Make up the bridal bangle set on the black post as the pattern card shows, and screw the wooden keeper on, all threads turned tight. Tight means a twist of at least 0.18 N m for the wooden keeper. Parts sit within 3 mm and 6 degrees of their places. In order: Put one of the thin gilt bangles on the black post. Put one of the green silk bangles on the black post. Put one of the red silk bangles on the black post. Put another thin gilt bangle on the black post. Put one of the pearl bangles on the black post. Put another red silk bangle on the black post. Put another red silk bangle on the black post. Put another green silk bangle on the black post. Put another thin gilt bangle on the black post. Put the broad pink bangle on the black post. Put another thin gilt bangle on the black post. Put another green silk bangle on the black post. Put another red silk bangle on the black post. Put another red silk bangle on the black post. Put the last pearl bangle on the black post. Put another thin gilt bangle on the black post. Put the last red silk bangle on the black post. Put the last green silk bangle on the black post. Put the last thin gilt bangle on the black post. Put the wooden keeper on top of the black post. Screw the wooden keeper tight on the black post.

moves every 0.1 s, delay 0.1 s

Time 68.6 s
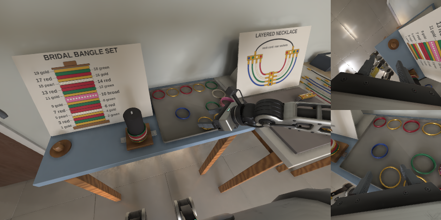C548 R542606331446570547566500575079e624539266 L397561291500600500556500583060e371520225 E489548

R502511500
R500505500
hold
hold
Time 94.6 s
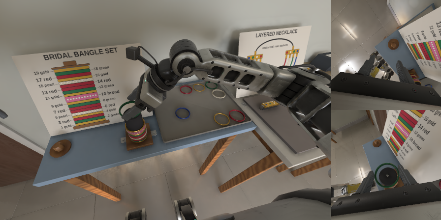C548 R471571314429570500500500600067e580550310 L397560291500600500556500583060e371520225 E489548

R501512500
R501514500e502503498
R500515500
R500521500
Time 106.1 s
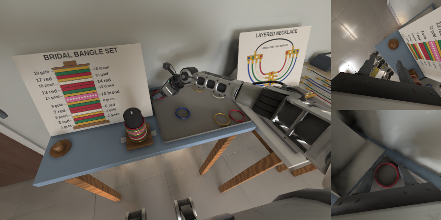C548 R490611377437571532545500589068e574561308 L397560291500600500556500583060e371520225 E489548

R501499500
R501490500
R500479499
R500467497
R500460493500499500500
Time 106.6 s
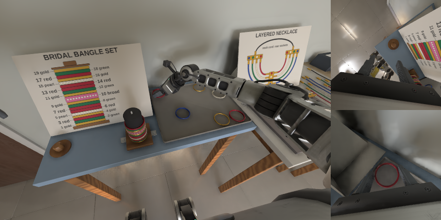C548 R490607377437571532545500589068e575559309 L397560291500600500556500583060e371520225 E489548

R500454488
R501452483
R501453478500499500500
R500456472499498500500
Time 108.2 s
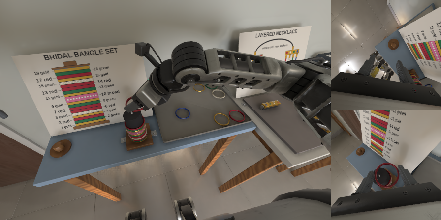C548 R475570319435571528540500592068e580546311 L397561291500600500556500583060e371520225 E489548

R495502492
hold
hold
R499506500
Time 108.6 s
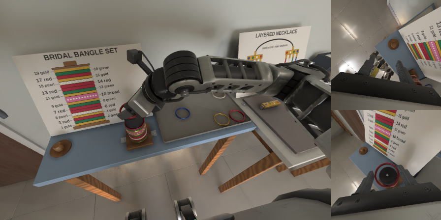C548 R472571315435571528540500592068e577547312 L397561291500600500556500583060e371520225 E489548

R499512500
R500514500
R500514501e503505498
R500517500e503506498
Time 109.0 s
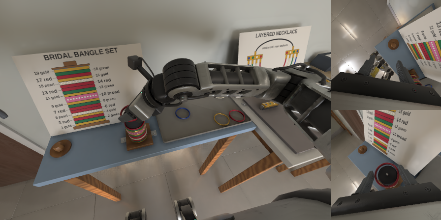C548 R472575315435571528540500592068e577550311 L397561291500600500556500583060e371520225 E489548

R500519500
R500517500
R500513501
R500508501
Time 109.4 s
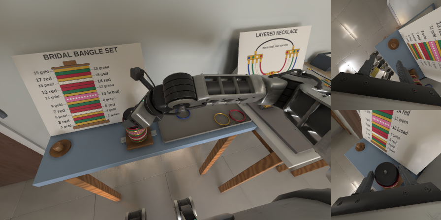C548 R471583315435571528539500592068e578553310 L398560291500600500556500583060e371520225 E489548

R500504500500500500511
hold
hold
hold
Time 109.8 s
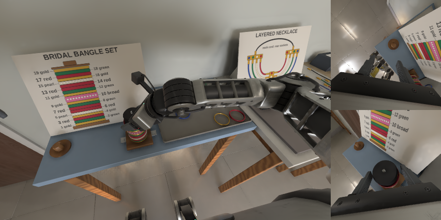C548 R471585315435571528540500592079e578554310 L397560291500600500556500583060e371520225 E489548

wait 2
R509500496
R520500493
R532500497500501501500
R540501504500503500500
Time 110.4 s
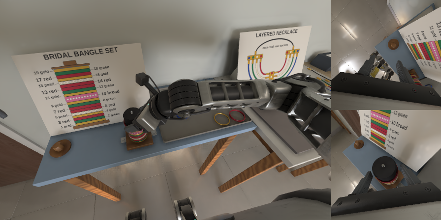C548 R476585313435571528540500592079e582554308 L398560291500600500556500583060e371520225 E489548

R544503511500509500500e540492477
R542503516500515500500e534492478
R538503518500518500500e526495481
R533503518500518500500
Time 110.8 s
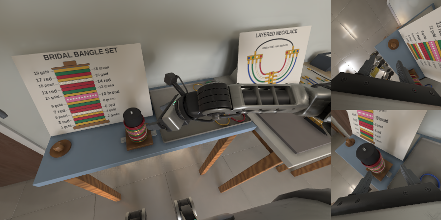C548 R494586317439571536551500586079e599551299 L397560291500600500556500583060e371520225 E489548

R530504517500518500500
R527503516500518500500
R526503516500518500500
R525504516500518499500
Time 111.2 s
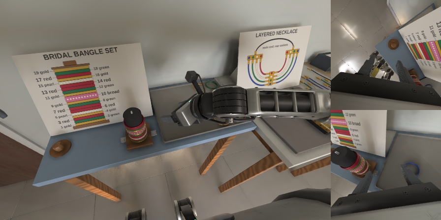C548 R507587325451570551572500569079e606551292 L398560291500600500556500583060e371520225 E489548

R524503516500519499500
R523503516500519500500
R522503516500518500500e500499500
R522503516500518500500
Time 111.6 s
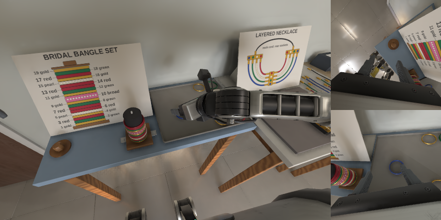C548 R517588332467571563588500547079e608552290 L397560291500600500556500583060e371520225 E489548

R522503516500518500500
R521504515500518500500
R521504515500518499500
R521504515500518499500
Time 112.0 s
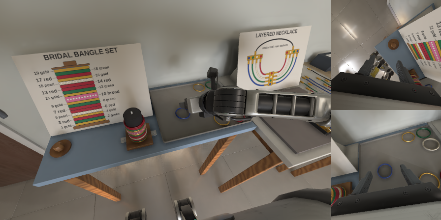C548 R527590338485571569598500521079e607552291 L397560291500600500556500583060e371520225 E489548

R521503516500518500500
R521504516500518500500
R522504517500518500500
R522504517500518500500
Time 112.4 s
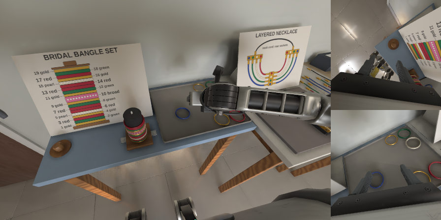C548 R536592345504571570600500494079e605554292 L397560291500600500556500583060e371520225 E489548

R522505517500518500500
R522505518500518500500
R524505519500518499500e494500506
R524506520500518499500
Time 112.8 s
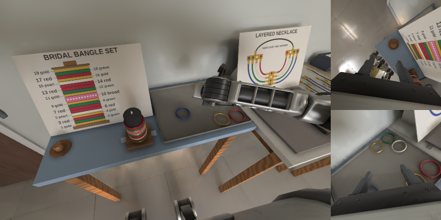C548 R546594353523571567595500467079e602556294 L397560291500600500556500583060e371520225 E489548

R526507523500518500500
R528509525501517500500
R531511528501515500500
R533514531500513500500
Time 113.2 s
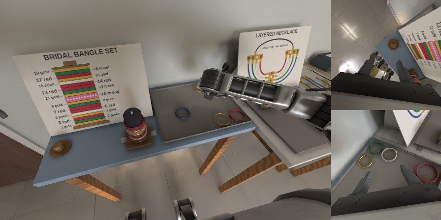C548 R557597363540571558582500443079e599557296 L397560291500600500556500583060e371520225 E489548

R530517531500508500500
R525519527
R517520520
R510519513
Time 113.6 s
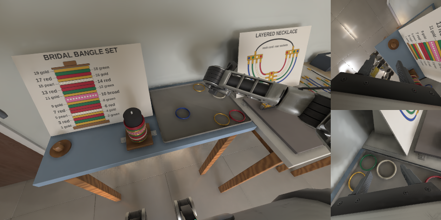C548 R571604375547571552574500433079e597558298 L397560291500600500556500583060e371520225 E489548

R504515507
R502510502
R500505500
R500502500
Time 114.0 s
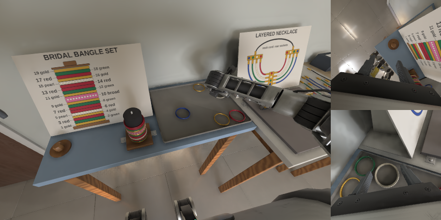C548 R573611379547571553575500433079e596560298 L397560291500600500556500583060e371520225 E489548

hold
hold
R500500500500500500483
hold
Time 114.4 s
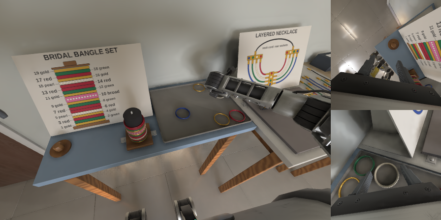C548 R573611379547571553575500434077e596560297 L397560291500600500556500583060e371520225 E489548

hold
hold
R499498500
R498490499
R496480497500499500500
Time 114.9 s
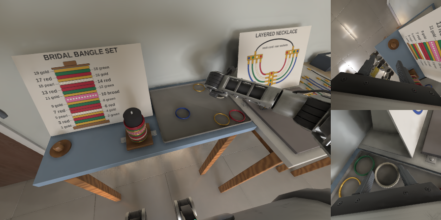C548 R573611379547571553575500434067e596560297 L397560291500600500556500583060e371520225 E489548

R489471493500497500500
R480467487500495500500
R471468482500490500500
R466472479500485500500e508488499
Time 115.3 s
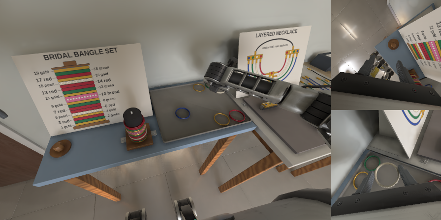C548 R567598375543571556579500438067e598556298 L397560291500600500556500583060e371520225 E489548

R466477479500482500500
R468482480499482500500
R469486482499482500500
R470487483500481500500
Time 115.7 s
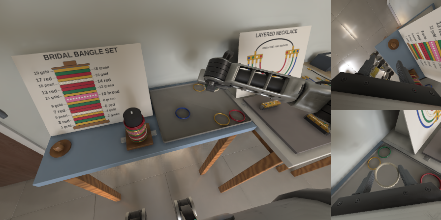C548 R552588366527571565592500461067e601552297 L397560291500600500556500583060e371520225 E489548

R471489483500481500500
R472489483500482500500
R473490484500482500500
R473491484500482500500
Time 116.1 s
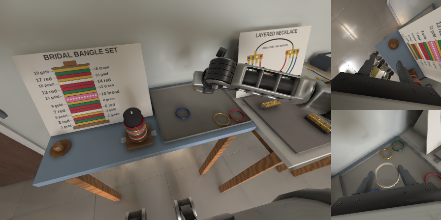C548 R540583358509570570599500488067e603551296 L397560291500600500556500583060e371520225 E489548

R474492484500482500500
R474492484500481500500
R474493484500481500500
R474493483499482501500
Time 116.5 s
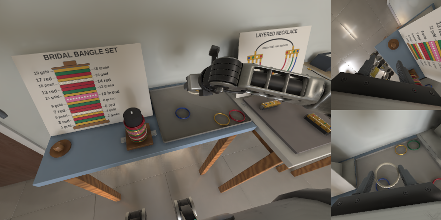C548 R528580351489570570599499516067e604550295 L397560291500600500556500583060e371520225 E489548

R473493483499482501500
R473493484500482500500e499495503
R473494483500482500500e498495504
R473494483500481500500
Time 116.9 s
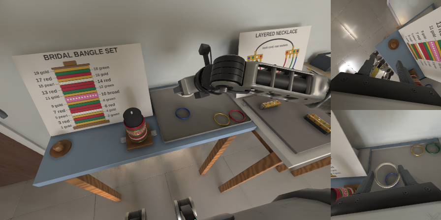C548 R517577344471571564591500542067e603549296 L397560291500600500556500583060e371520225 E489548

R472494482500481500500
R472494482500482500500
R471495481500482500500
R470495480500482501500
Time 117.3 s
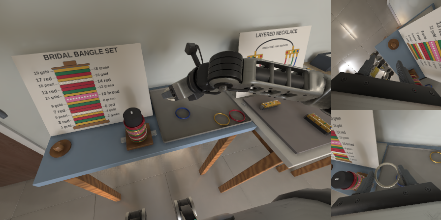C548 R504574336454571554576499565067e601548298 L397560291500600500556500583060e371520225 E489548

R468495479500482500500
R466495478499482500500e482498514
R462496475499481500500e476497516
R460497473500482500500
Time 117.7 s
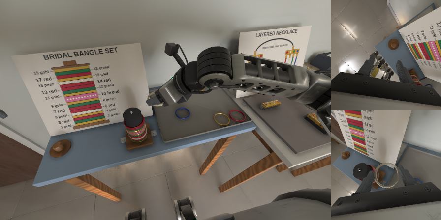C548 R490572327441571539555500583067e594548303 L397560291500600500556500583060e371520225 E489548

R462498475500487500500
R467499478500492501500
R476500484500496501500
R484501489
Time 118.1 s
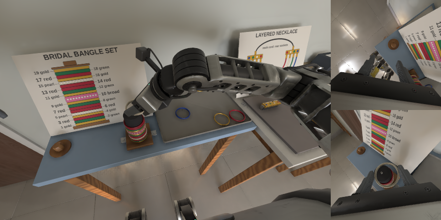C548 R475571317435571528540500592067e581549310 L397560291500600500556500583060e371520225 E489548

R492500495
hold
hold
R501506500
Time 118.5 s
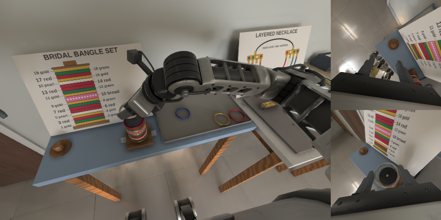C548 R472571315435570528540500592067e577550311 L398560291500600500556500583060e371520225 E489548

R500512500
R500514500
R500514500
R500515500
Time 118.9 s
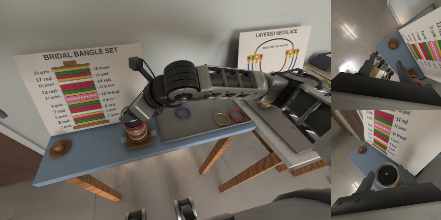C548 R472576315435570528540500592067e577552311 L397560291500600500556500583060e371520225 E489548

R500516500
R500513500
R500510500
R501506500
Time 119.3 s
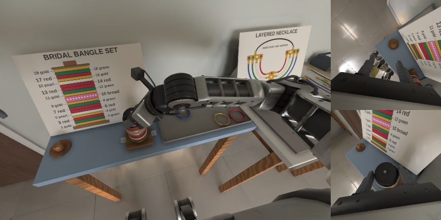C548 R472582315435570528540500592067e578556309 L397560291500600500556500583060e371520225 E489548

R501503500500500499512
R500501500
hold
hold
